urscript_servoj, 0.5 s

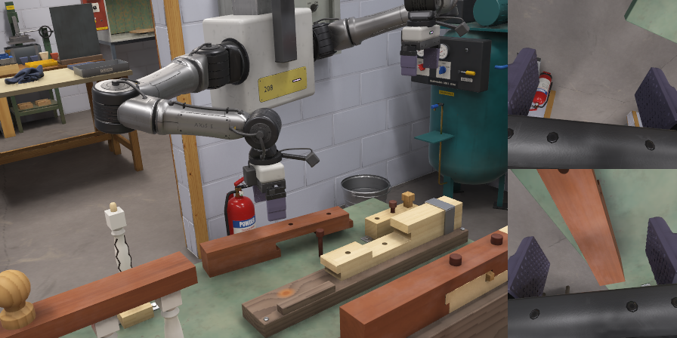R joints 85 77 -95 114 85 -81 -24, 428 -417 127, 0 0 -100, 88 -47 0, 94. L joints 106 29 -87 101 106 -98 73, 490 87 341, 0 0 -100, 0 -100 0, 94. Torso joints 369. Base. Camera 1194 -1134 609, -70 62 -35, 69 72 -8
servoj([1.4826, 1.3359, -1.6649, 1.9951, 1.4777, -1.4117, -0.4162]) # right
rq_move(0) # right
servoj([1.8491, 0.5016, -1.5219, 1.7588, 1.8487, -1.7022, 1.2821]) # left
rq_move(0) # left
set_torso([0.369])
set_base([0.000, 0.000, 0.0000])

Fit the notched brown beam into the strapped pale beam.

servoj([1.4416, 1.3889, -1.6850, 2.0040, 1.4457, -1.3656, -0.5955]) # right
set_base([0.000, 0.000, 0.0001])
